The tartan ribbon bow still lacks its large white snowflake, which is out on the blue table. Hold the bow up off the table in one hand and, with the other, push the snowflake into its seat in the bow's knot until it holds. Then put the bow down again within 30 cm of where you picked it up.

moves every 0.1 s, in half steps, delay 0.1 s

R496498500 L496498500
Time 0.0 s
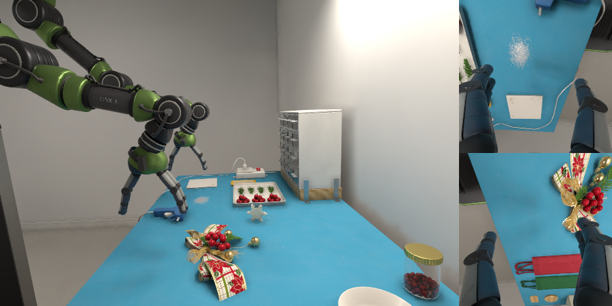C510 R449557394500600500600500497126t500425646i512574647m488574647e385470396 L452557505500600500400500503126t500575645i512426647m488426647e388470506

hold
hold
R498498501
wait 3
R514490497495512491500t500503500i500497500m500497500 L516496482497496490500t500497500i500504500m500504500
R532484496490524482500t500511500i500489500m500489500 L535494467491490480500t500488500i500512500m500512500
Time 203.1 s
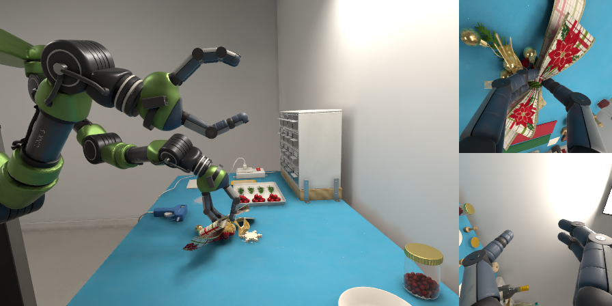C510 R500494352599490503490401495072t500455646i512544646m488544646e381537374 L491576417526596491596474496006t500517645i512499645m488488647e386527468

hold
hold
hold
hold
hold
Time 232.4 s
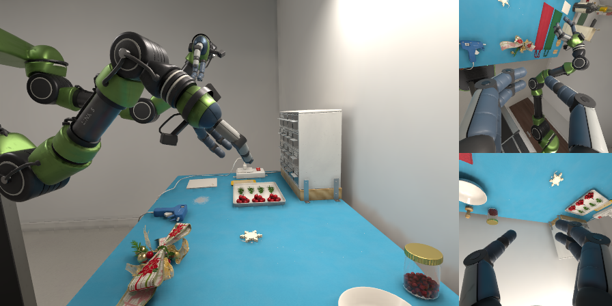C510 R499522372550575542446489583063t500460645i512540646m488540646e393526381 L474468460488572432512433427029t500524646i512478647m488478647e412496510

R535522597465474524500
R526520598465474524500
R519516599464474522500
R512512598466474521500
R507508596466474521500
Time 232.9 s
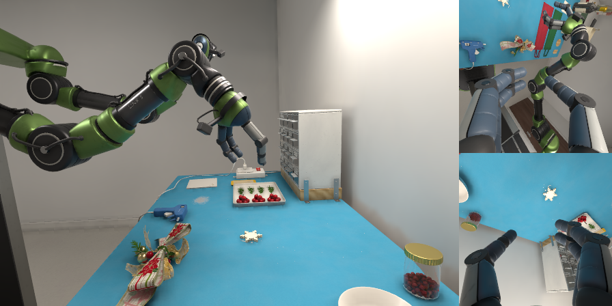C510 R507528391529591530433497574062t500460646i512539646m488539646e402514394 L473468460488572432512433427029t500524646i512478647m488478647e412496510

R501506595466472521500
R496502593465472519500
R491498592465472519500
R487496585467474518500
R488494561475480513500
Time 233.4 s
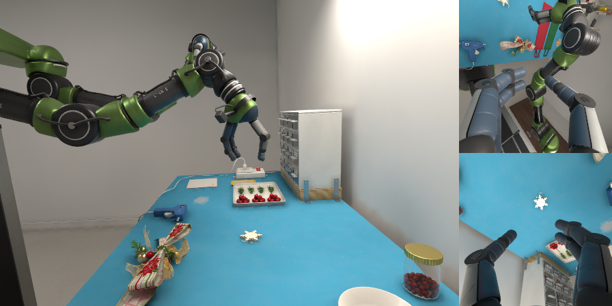C510 R508530412509599508419502559062t500460646i512539646m488539646e407503408 L473468460488572432512433427029t500524646i512478647m488478647e412497510

hold
hold
R496498500
hold
hold
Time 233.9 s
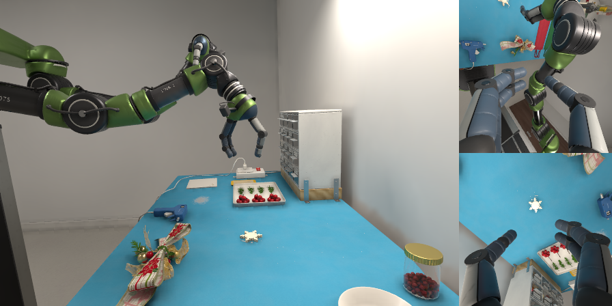C510 R507530419503600498414503551062t500460646i512539646m488539646e408498414 L473468460488572431512433427029t500524646i512478647m488478647e412497510

hold
hold
R496498497
R495500496
hold
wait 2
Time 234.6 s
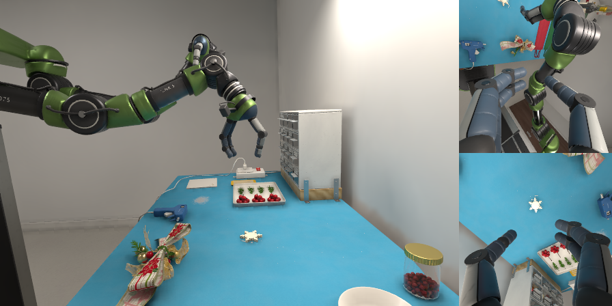C510 R507530419503600498414503551062t500460646i512539646m488539646e408498414 L473468460488572431512433427029t500524646i512478647m488478647e412496510

hold
R496500500 L497500499
R496508500e503504501 L497508499e502506499
R496522500e503518501 L496522497e502520499
R497538499e502534499 L496538497e502536499
R497550499e502546499 L497552499e502548499
R497564499e502554499 L497564499e500560500
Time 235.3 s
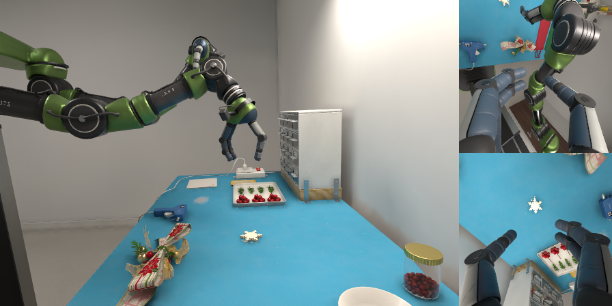C510 R507533419503600498414503551062t500460646i512539646m488539646e408502414 L473471460488572432512433427029t500524646i512478647m488478647e412500510

R496574497e500562500 L497574499e497568499
R496570497e500560500 L496570500e498566501
R496568497e500558500 L496568500e500564500
R497560499e502554499 L496560500e500558500
R496560500e502554499 L497558499e502556499
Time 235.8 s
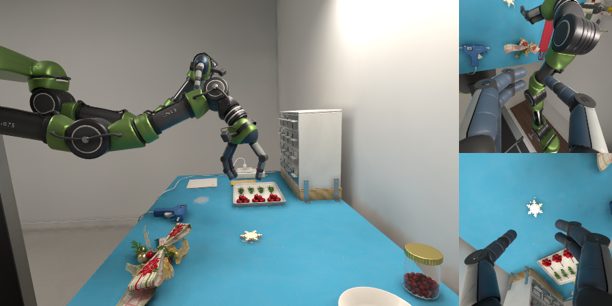C510 R507547419503600498414503551062t500460646i512539646m488539646e407515414 L473485460488572431512433427029t500524646i512478647m488478647e412513510

R496560500e502554499 L497560499e502556499
R496558500e502554499 L497558499e502556499
R497556499e502552499 L497558499e502556499
R497558499e502554499 L497558499e502556499
R497558499e502554499 L497558499e502556499
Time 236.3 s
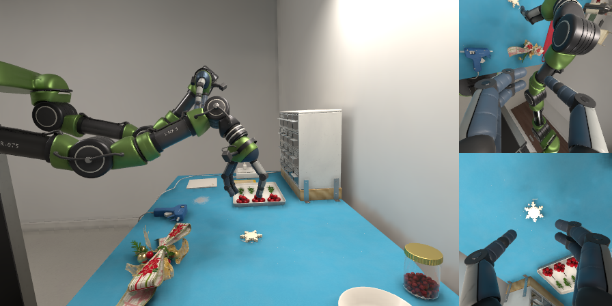C510 R507559419503600498414503551062t500460646i512539646m488539646e407527414 L473497460488572431512433427029t500524646i512478647m488478647e412525510

R496560497e502554499 L497558499e502556499
R497558499e502554499 L496558497e502556499
R497552499e503550501 L496552497e502552499
R497540499e504544500 L496542497e504544500
R497526499 L497526499
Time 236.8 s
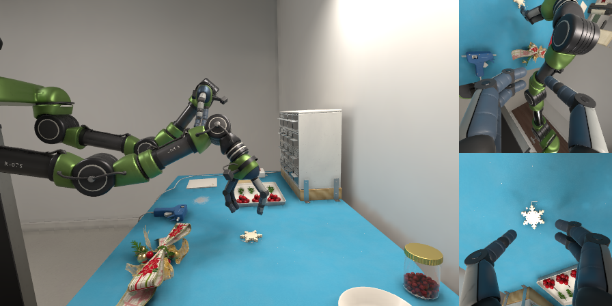C510 R507571419503600498414503551062t500460646i512539646m488539646e407539414 L473509460488572431512433427029t500524646i512478647m488478647e412537510

hold
hold
hold
R496526497
R497552495501500502500
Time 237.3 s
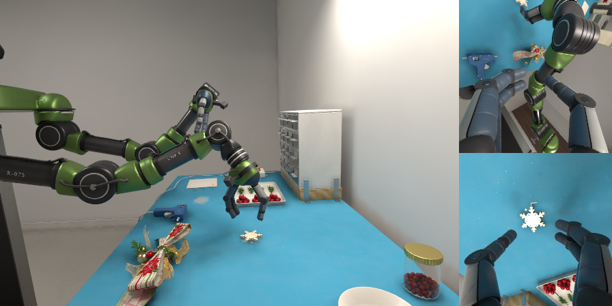C510 R507574419503600498414503551062t500460646i512539646m488539646e408543414 L473512460488572431512433427029t500524646i512478647m488478647e413541510

R499568494
R502562495
R501548497
R499534498
R497522499
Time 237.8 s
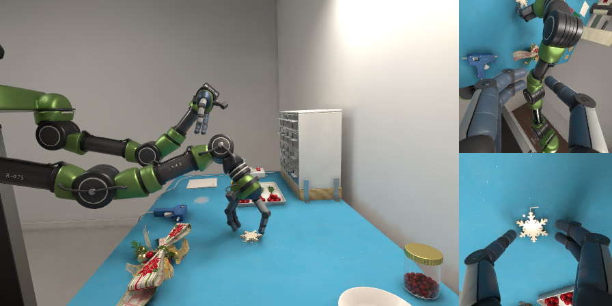C510 R507585419502600499414502551062t500460646i512539646m488539646e407546414 L473513460488572431512433427029t500524646i512478647m488478647e412541510

R497514499
hold
hold
hold
hold
hold
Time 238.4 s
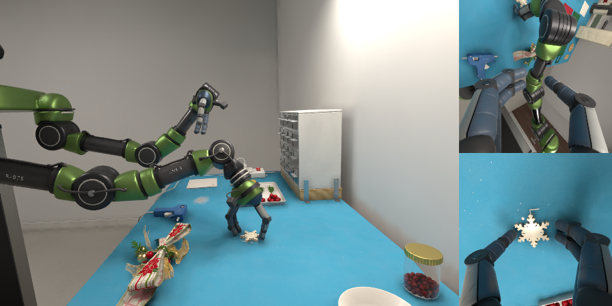C510 R507588419502600499414502551062t500460646i512539646m488539646e407547413 L473513460488572431512433427029t500524646i512478647m488478647e412541510

R497502499
hold
hold
Rm500500501
Ri500500501
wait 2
Rt500505500i500495500m500495500
hold
Rt500505500
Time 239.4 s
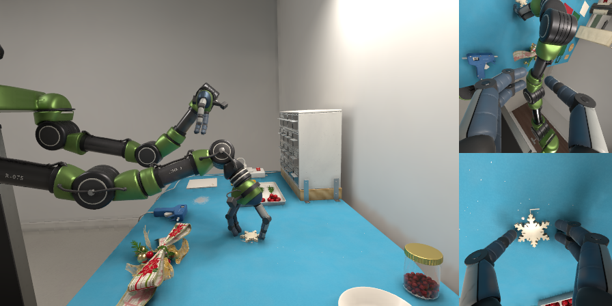C510 R508588419502600499414502551061t500461646i512539647m488539647e407546413 L473513460488572431512433427029t500524646i512478647m488478647e412541510

Rt500505500i500495500m500495500
R496502497t500505500i500495500m500495500
Rt500505500i500495500m500495500
Rt500505500i500495500m500495500
Rt500505500i500495500m500495500
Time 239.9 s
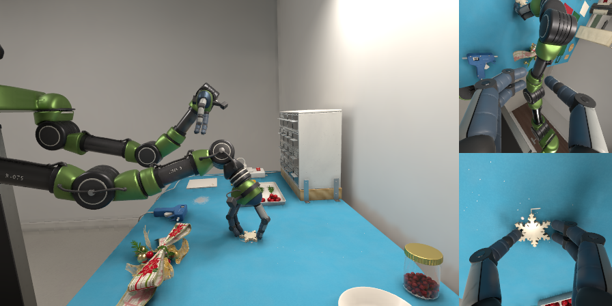C510 R507588419502600499414502551047t500469646i512533647m488533647e407546413 L473513460488572431512433427029t500524646i512478647m488478647e412541510

Rt500505500i500495500m500495500
Rt500506500i500499500m500499500
hold
Rt500507500
Rt500507499
Rt500508499i500499500m500499500
Rt500508499
hold
Rt500508499i500499500m500499500
Rt500508499
Rt500509498
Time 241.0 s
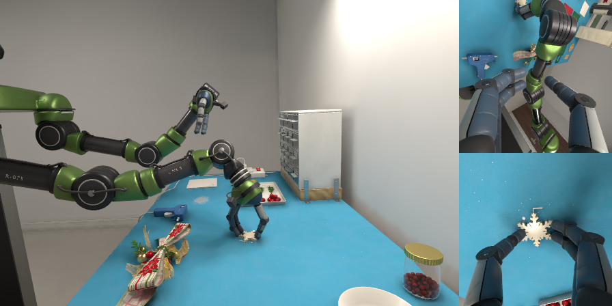C510 R508588418502600499414503551041t500475647i512533647m488533647e407547413 L473513460488572431512433427029t500524646i512478647m488478647e412541510

Ri500499499m500499499
Rt500509498
hold
Rt500508499i500499500m500499500
Rt500508499i500499500m500499500
Rt500508499i500499500
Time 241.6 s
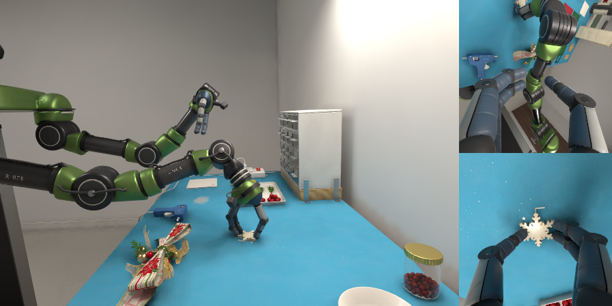C510 R508588418502600499414503551041t500479647i512537647m488537647e407547413 L473513460488572431512433427029t500524646i512478647m488478647e412541510

Rt500509499i500499500m500499500
Rt500509499i500499500m500499500
Rt500510498i500499500m500499500
Rt500511498i500499500m500499500
Rt500511498i500499500m500499500
Ri500499500m500499500
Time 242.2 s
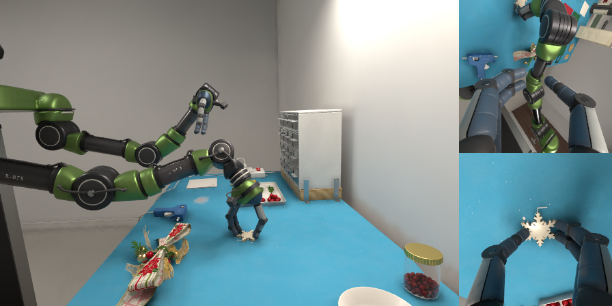C510 R508588418503600499414503551040t500482648i512540647m488540647e407547413 L473513460488572431512433427029t500524646i512478647m488478647e412541510

Rt500511498i500500499m500500499
Rt500508497i500499500m500499500
Rt500511495i500494499m500494499
hold
hold
hold
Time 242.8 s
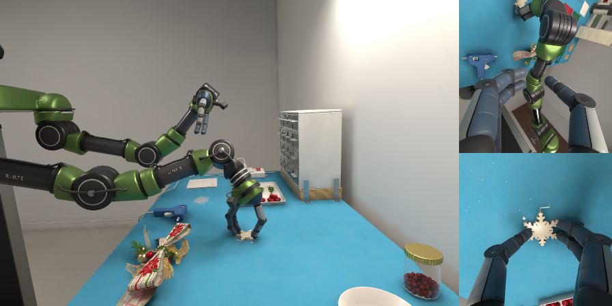C510 R508588418502600499414503551038t500487646i512542646m488542646e407547413 L473513460488572431512433427029t500524646i512478647m488478647e412541510

R496500500
R496492500
R496484500
R496476500
R493468499
R490460499t500506498i500495500m500495500
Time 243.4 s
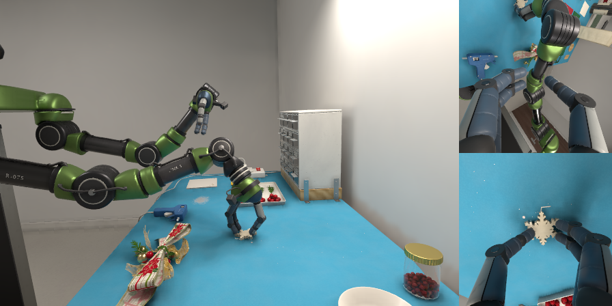C510 R507586419502600499414502551032t500491645i512540646m488540646e407546413 L473513460488572431512433427029t500524646i512478647m488478647e412541510

R484450500t500507497
R479446500t500508497i500494500m500494500
R482458501
R488474500t500509496i500492499m500492499
hold
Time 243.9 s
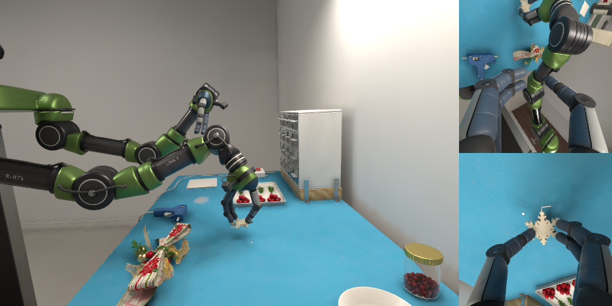C510 R505577419502600499414503551032t500492645i512540647m488540647e407547414 L473513460488572431512433427029t500524646i512478647m488478647e412541510

hold
hold
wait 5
R496488500512498500500
R494476501522494499500
R492466502530492500500
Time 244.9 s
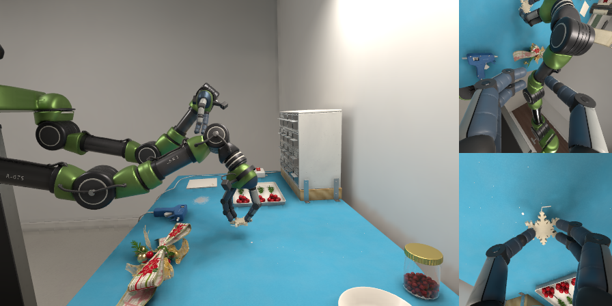C510 R505577419502600499414502551032t500492645i512540647m488540647e407546414 L473513460488572431512433427029t500524646i512478647m488478647e412541510

R491464505533488498500
R489460506533488498500
R489458508533486498500
R485454510532484496500
R483452511530482497500
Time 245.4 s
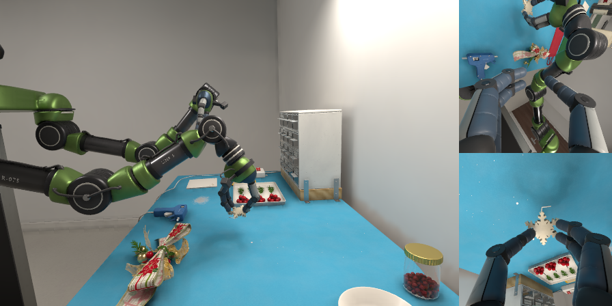C510 R504569420502598521411493544031t500492645i512540647m488540647e407547408 L473513460488572431512433427029t500524646i512478647m488478647e412541510

R481450515529482495500
R479448516529480495500
R476446518528480494500
R473446522527478492500
R469444523527478492500
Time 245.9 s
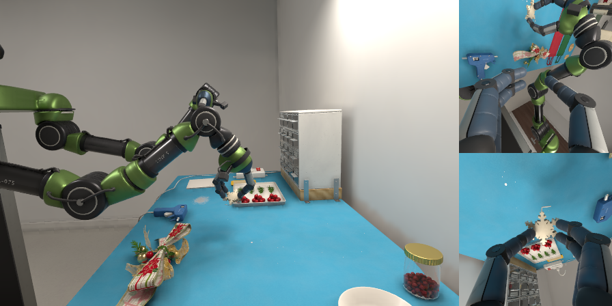C510 R500560424501591540405488530031t500492645i512540647m488540647e407549403 L473513460488572431512433427029t500524646i512478647m488478647e412541510

R468444524526476493500
R466442525523474492500
R463442529523474492500
R462444530522474490500
R459444529522472490500
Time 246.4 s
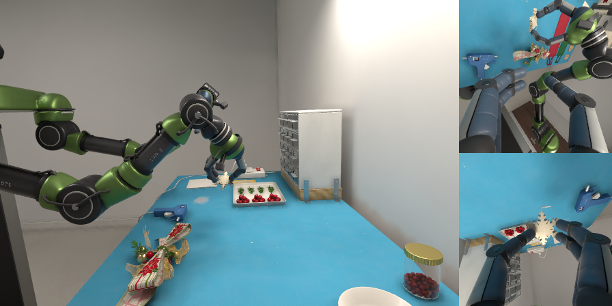C510 R495549429499584554402490514031t500492645i512540647m488540647e407550400 L473513460488572431512433427029t500524646i512478647m488478647e412541510

R456446528520472491500
R454446528520472491500
R450446529519472489500
R448446530517470489500
R447448529517470489500
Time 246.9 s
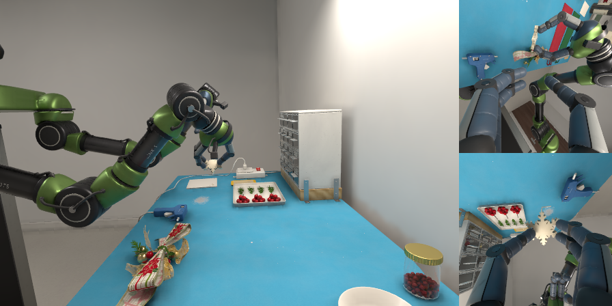C510 R486537436493575566400497493031t500492645i512540647m488540647e407551398 L473513460488572431512433427029t500524646i512478647m488478647e412541510

R445448528517470489500
R443450524517470489500
R443454522515472490500
R458466516510478493500
hold
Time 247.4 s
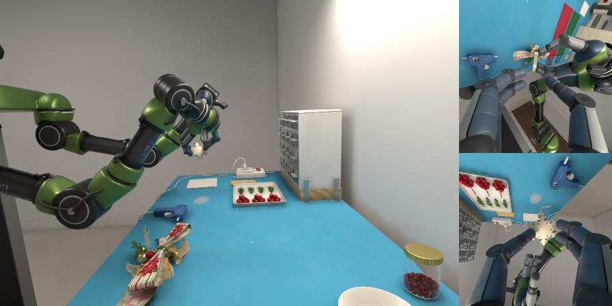C510 R475527441485569571404507473031t500492645i512540647m488540647e406552397 L473513460488572431512433427029t500524646i512478647m488478647e412541510

hold
R496496500
hold
hold
L488518482t500497499i500503499m500502499
L480536463498500501500t500492497i500506498m500506498
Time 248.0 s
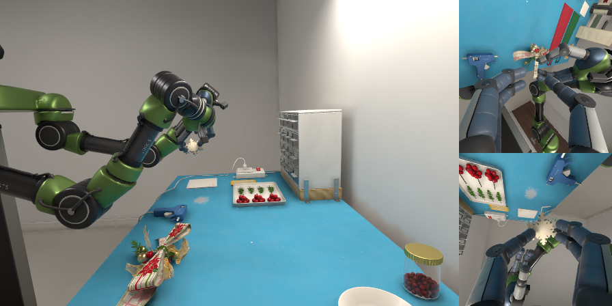C510 R472525442482567572406509467031t500492645i512540647m488540647e406551397 L473513460488572432512433427029t500524646i512478647m488478647e412541510

L477550449t500496499i500503499m500503499
L483550448t500493498i500506499m500506499
L487544455t500503502i500498501m500498501
L491538462
L493524474t500505502
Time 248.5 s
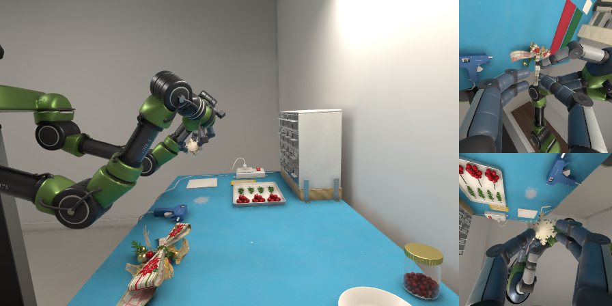C510 R472525442482567572406509468031t500492645i512540647m488540647e406551397 L471520453488571431513432428017t500517644i512483645m488483645e410550505

L495512487
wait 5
L497500499
hold
L499500498
hold
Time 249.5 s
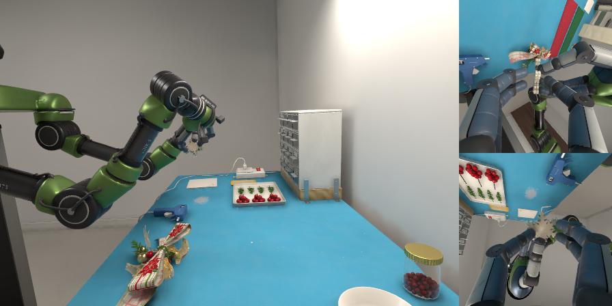C510 R472525442482567572406509468031t500492645i512540647m488540647e406551397 L470525448488571431513432428025t500522646i512480646m488480646e408552503

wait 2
L495504491502500499500t500498500i500502500m500503500
L493510483t500495499m500502500
L492516477t500498500
L493518479t500494498i500504499m500503499
L495514482t500501500i500501500m500501500
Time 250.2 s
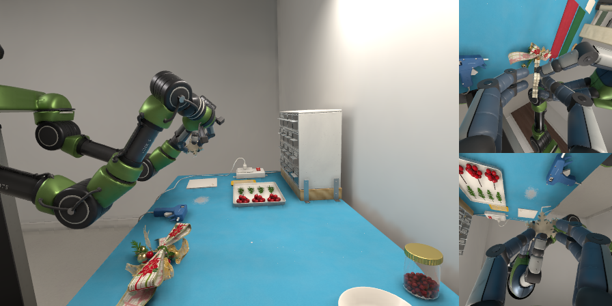C510 R472525442482567572406509468031t500492645i512540647m488540647e406551397 L470526446488572432513433427020t500518645i512482646m488481646e408553502

L496510489
hold
hold
hold
hold
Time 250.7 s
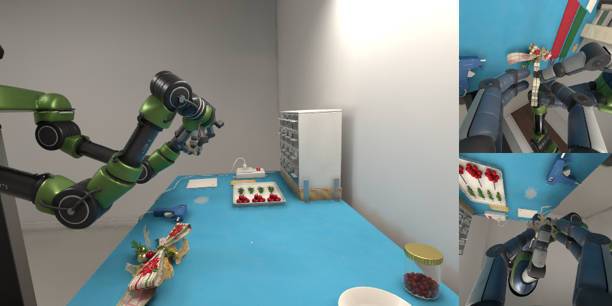C510 R472525442482567572406509468031t500492645i512540647m488540647e406551397 L469528444488572432513433427020t500519645i512483646m488482646e407555501

Lt500496500i500504500m500504500
hold
Lt500496500i500504500
Lt500496500i500504500m500504500
Lt500496500i500504500m500504500
Lt500496500i500504500m500504500
Lt500496500i500505500m500504500
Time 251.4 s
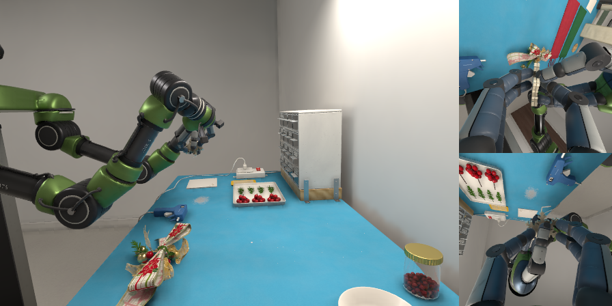C510 R472525442482567572406509468031t500492645i512540647m488540647e406551397 L469528444488572432513433427007t500512645i512489647m488488646e407555501

Lt500496500i500499500m500504500
Lt500498499i500502499m500501499
Lt500494497i500505498m500505498
Lt500490495i500510496m500508496
Lt500489495i500510496m500509496
Lt500489495i500510496m500510496
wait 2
Rt500505497
Rt500489501i500496500m500496500
Rt500471501i500501500m500501500
Rt500471502i500504500m500503500
Rt500472500m500504500
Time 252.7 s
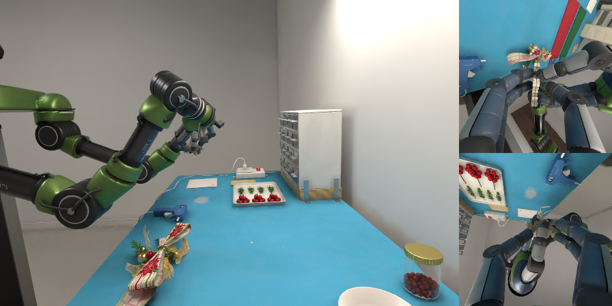C510 R472525442482567572406509467039t500483645i512539646m488539647e406551397 L469528444488572432513433427002t500510645i512490646m488490646e407555501

Rt500485499i500504500
Rt500492499
Rt500498500i500501500
hold
Ri500499500
R499496498
R499492494
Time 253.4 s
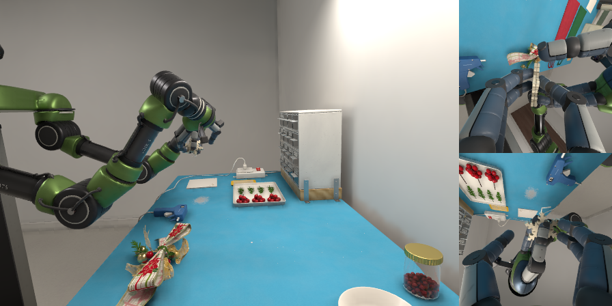C510 R472525442482567572406509468070t500456646i512543646m488543647e406551397 L469528444488572432513433427002t500510645i512490646m488490646e407555501

R502486487
R502480478
R506470469
R508460459
R511450449
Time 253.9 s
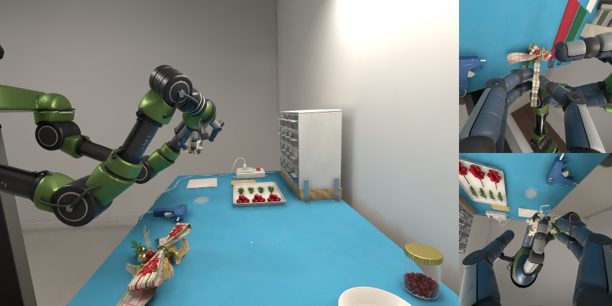C510 R473522439482567572406509468070t500456646i512543646m488543647e407549395 L469528444488572431513433427002t500510645i512490646m488490646e407555501

R511442441
R510448447
R506466465
hold
hold
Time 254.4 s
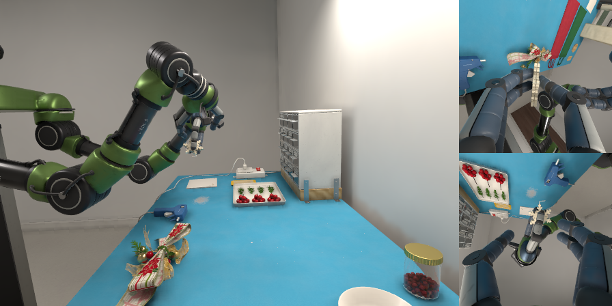C510 R476513429482567572406509468070t500456646i512543646m488543647e410539389 L469528444488572432513433427002t500510645i512490646m488490646e407555501

hold
hold
R496498502
hold
R497498504
R497498504
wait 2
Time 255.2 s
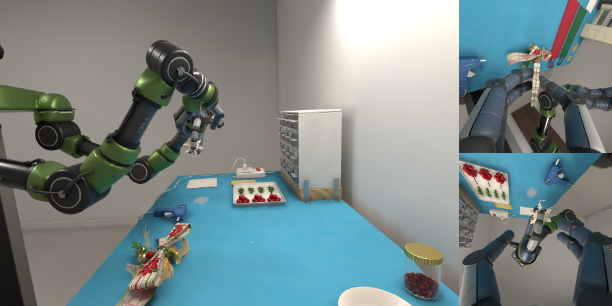C510 R476512429482567572406509468070t500456646i512543646m488543647e410539389 L469528444488572432513433427002t500510645i512490646m488490646e407555501

hold
R488502482499504494500t500508500i500491500m500492500 L498506508488496495500t500482491i500516493m500515493
R482506462499508489500t500512500i500488500m500488500 L497512515476490490500t500473483i500524487m500523488
R475510445499512485500t500512500i500488500m500488500 L495516523466486484500t500472482m500524487
R472510440498512483500t500512500i500488500m500488500 L490514528464484483500i500524487
R469512439498512483500t500512500i500488500m500488500 L487510534463484482500
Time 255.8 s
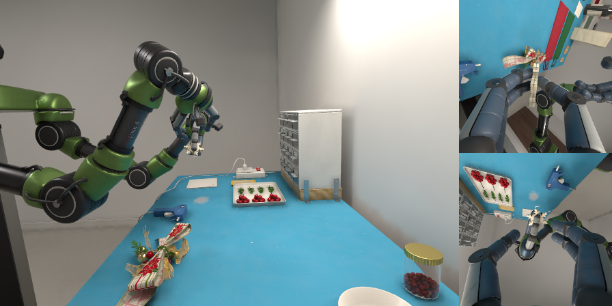C510 R474514423489569572405514472048t500467646i512532647m488532647e409543386 L469530446495564423512424436001t500508643i512491646m488491646e404561503

R466512441498512483500t500505499i500497500m500496500 L484508538462482484500t500474484
R464512442498512483500t500516495i500489497m500488497 L480504543462482484500
R461510444498512483500t500503499i500498500m500498500 L476502545463480486500
R458512448496512484500t500514496i500489497m500489497 L471498548463480486500
R454512450496512484500t500496502i500501501m500501501 L469496551463478486500
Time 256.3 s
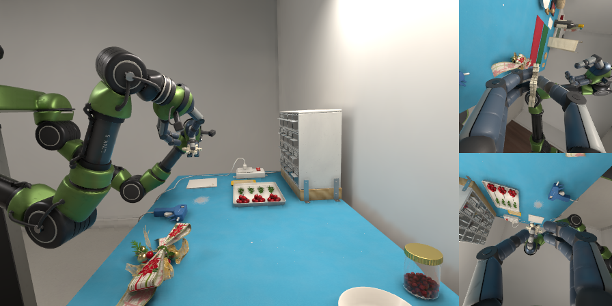C510 R467516412504570571405525480022t500482643i512521645m488521646e404553379 L467531454512541410510409459001t500508643i512491646m488491646e393578509

R453512451496512484500t500505499i500495499m500495499 L464494556464478488500
R455510454496510484500t500493503i500504502m500504502 L461494558464476488500
R467508465496506489500 L458492561465476490500
Rt500494502 L456490562463476491500
L452488567464476492500
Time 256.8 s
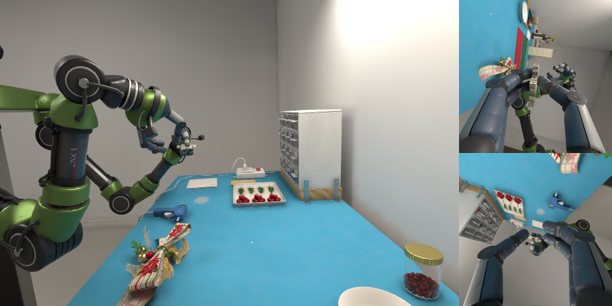C510 R460518403516571568407535486024t500480645i512520646m488520647e398561374 L460529465530517406506401484001t500508643i512491646m488491646e378591513

L453488564467476493500i500525486m500524487
R496498502 L462490548477482495500
hold
hold
L496498502497498499500
